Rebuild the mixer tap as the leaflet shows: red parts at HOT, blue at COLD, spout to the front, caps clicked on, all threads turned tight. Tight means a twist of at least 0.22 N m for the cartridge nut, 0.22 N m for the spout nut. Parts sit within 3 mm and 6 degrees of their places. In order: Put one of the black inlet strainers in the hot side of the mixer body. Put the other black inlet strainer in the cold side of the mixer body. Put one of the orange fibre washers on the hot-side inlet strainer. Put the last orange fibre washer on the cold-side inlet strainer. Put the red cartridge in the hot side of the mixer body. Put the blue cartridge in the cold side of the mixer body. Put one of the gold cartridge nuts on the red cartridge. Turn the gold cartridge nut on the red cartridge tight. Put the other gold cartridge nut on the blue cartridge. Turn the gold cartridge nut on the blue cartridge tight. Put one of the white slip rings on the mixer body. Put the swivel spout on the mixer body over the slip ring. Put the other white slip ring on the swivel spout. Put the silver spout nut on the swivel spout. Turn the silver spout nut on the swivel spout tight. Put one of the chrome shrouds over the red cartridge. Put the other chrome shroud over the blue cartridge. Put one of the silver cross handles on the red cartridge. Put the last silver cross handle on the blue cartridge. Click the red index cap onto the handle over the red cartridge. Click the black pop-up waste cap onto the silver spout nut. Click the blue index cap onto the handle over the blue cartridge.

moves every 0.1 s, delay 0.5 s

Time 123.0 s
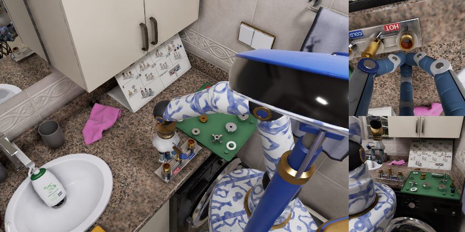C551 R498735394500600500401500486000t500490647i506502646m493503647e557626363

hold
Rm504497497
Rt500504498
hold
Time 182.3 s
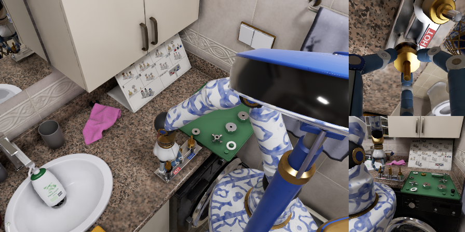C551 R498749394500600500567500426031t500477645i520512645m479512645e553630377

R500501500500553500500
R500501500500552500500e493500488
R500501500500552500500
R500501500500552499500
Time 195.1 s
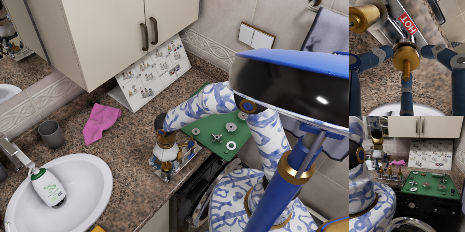C551 R498750394500600500477500403045t500469647i527515647m474515647e551630372

R500500500t500501500i499499500m505497500
Rm502499500
Rt500514494i482489490m517491491
R500500500500504500500t500525488i469482481m528484482
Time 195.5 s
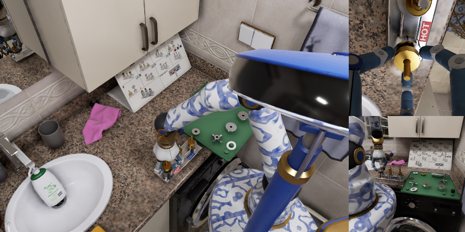C551 R498750394499600500551501414039t500473647i524514647m477514647e553630375

R500500500500521500500t500526486i467481478m531483479
R500499500500540500500t500525487i468482479m529483480
R500499500500550500500t500526486i467481477m531481478
R501499500500552500500t500529484i463480473m534479474e494498488
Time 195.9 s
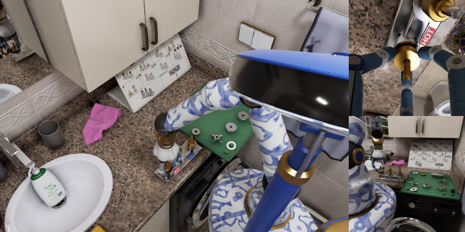C551 R498750394499600500565500424035t500474647i523513647m479512647e553630377

R501499500500551499500t500532481i460478469m537478470
R501499500500551499500t500533480i460477467m539477467
R500499500500552500500
R500499499500551500500
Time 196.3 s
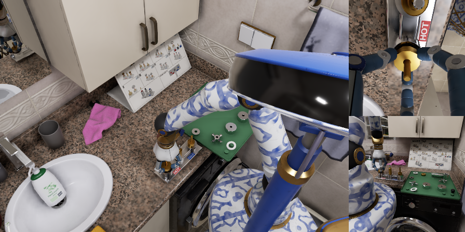C551 R497750394499600500530500405031t500476646i521512646m481512646e552630375

R501499499500551500500
R501499499500551500500
R500499499500551500500
R500500499500551499500
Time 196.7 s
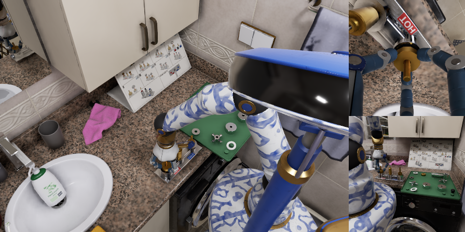C551 R497750394500600500455500411030t500477646i520512646m480511646e550630371

R500500499500551499500e494502489
R500499499500551500500
R500499499500551500500
R500500499500551500500
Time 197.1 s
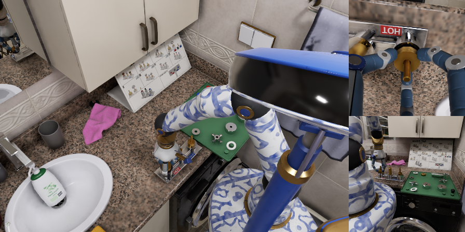C551 R498750394499600500406499467030t500477646i520512646m480511646e549630367

R500500499500552500500
R500500500500551500500e494502488
R500500500500551500500
R500499499500551500500
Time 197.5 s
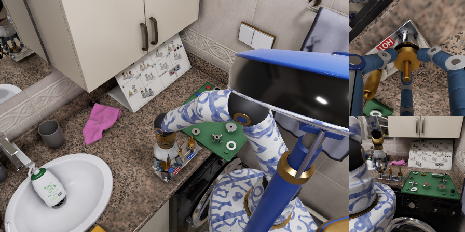C551 R498750394500600500409500541030t500477646i520512646m480511646e546630363

R500500500500551500500
R500500500500551500500
R500500500500552500500
R500500500500551500500e492504485
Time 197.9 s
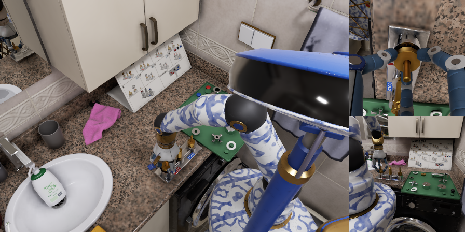C551 R498750394500600500463500593030t500477646i520512646m480511646e544631359

R500500500501551500500
R500500500501551500500
R500500501500551500500
R500500501500552500500
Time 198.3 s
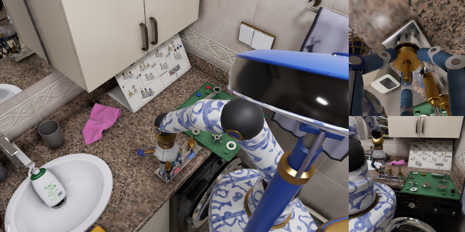C551 R498750394500600500538501592030t500477646i520512646m480511646e542632355

R500500501500552500500
R500500501500547500500t500526486i469480478m533482477
R500499501500530500500t500509497i488492495m513493495
Rt500499500i500500501m500500501
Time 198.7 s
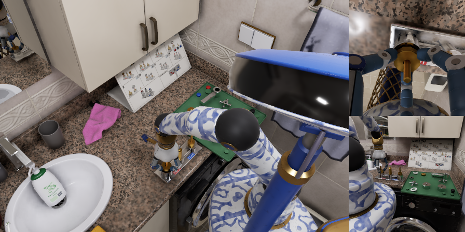C551 R498750394499600500591501540030t500477646i520512646m480511646e539634348

Rt500499500i500501500m499500500
R501500501500496500500t500498499i501501499m499500499
R501500500500478500500t500498500i501501499m499500499
R500500500500459500500t500496500i505502499m496502499
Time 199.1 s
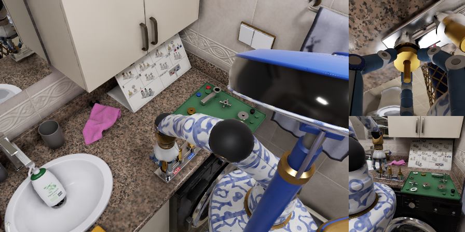C551 R497750394499600500596501471031t500477646i521512646m480512646e535637343

R500499500500451500500t500495500i504502500m495503499e507494512
R500500500500450500500m496503500
R500500500500450500500t500499500m498502500
R500500500500449500500t500500501m500500501
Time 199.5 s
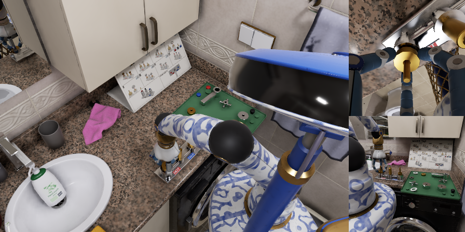C551 R498750394499600500596501472036t500474646i522514647m477513647e535637342

R500499500500449500500
R500499500500450500500i501500500
R500499500500450500500
R500500500499450500500
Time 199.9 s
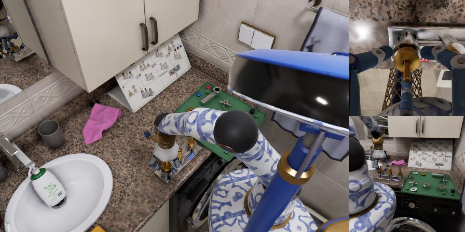C551 R498750394500600500591500543046t500469646i526516646m473515646e538634347

R500500500499450500500e505498510
R500500500500449500500
R500500500500449500500
R500499500499454500500
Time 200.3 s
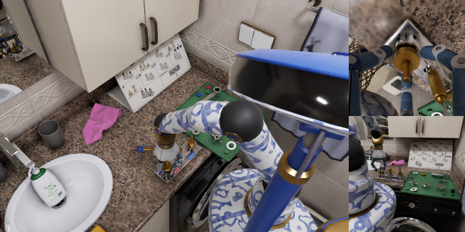C551 R497750394500600500536500593046t500469647i526516646m473515647e541632353

R500499500499471500500
R501500500500489500500
hold
R500500500t500503500i498499501m503499500
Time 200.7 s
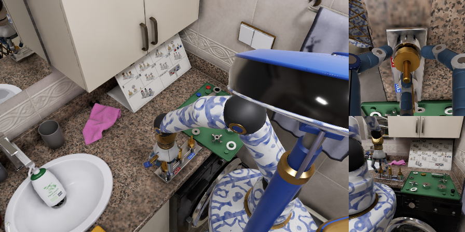C551 R497750394500600500462500593046t500469647i527516646m473515647e544631358

Rt500505500i496498500m505497500
Rt500506500m505497500
Rt500506500i495497500m505497500
Rt500505500i496497500m505497500
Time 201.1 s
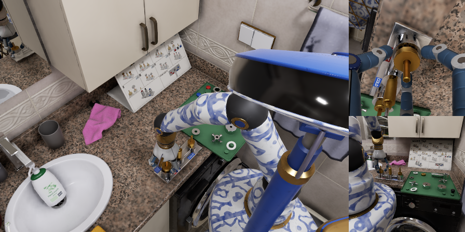C551 R498750394500600500432500574046t500469647i527516646m473515647e545631361

Rt500500499i496497500m501500499
Rt500508496i492495496m510494495
Rt500522489i476486485m526485484
Rt500532482i464479473m537478472
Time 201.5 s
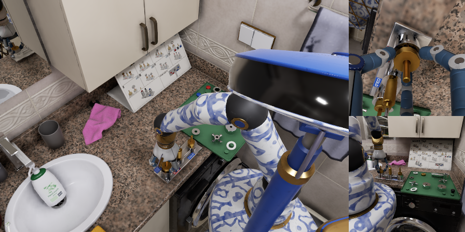C551 R498750394500600500433500574037t500474647i524514647m477513647e545631361

Rt500526487i471483481m531482480
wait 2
R500499500500518500500i471483481
R500499500500537500500
R500499500500544500500t500527486i469483479m532480478e495501489
